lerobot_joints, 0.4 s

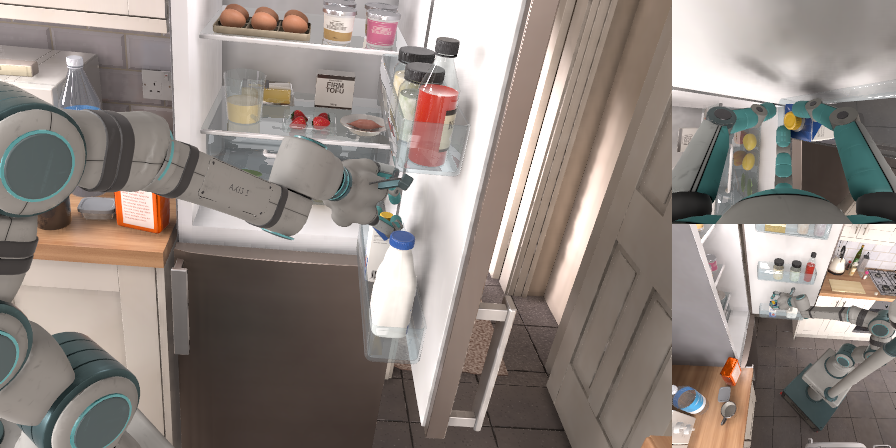R joints -5 -34 47 109 -96 3 -82, 648 45 204, 85 1 -53, -53 0 -85, 28, tips 0 -23 179, 21 11 180, -22 12 179. Camera -177 -545 723, 66 57 -49, 69 -72 10
{"j1.pos": -4.9, "j2.pos": -33.9, "j3.pos": 47.2, "j4.pos": 109.3, "j5.pos": -95.8, "j6.pos": 3.4, "j7.pos": -81.8, "grip.pos": 15, "thumb_x.pos": 0.0, "thumb_y.pos": -22.6, "thumb_z.pos": 178.6, "index_x.pos": 21.1, "index_y.pos": 11.2, "index_z.pos": 179.5, "middle_x.pos": -22.5, "middle_y.pos": 11.9, "middle_z.pos": 179.3}

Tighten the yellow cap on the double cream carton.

{"j1.pos": -4.8, "j2.pos": -35.2, "j3.pos": 49.8, "j4.pos": 108.2, "j5.pos": -96.3, "j6.pos": 3.3, "j7.pos": -81.3, "grip.pos": 14, "thumb_x.pos": 0.0, "thumb_y.pos": -16.0, "thumb_z.pos": 178.6, "index_x.pos": 20.6, "index_y.pos": 12.2, "index_z.pos": 179.2, "middle_x.pos": -22.8, "middle_y.pos": 13.9, "middle_z.pos": 179.0}
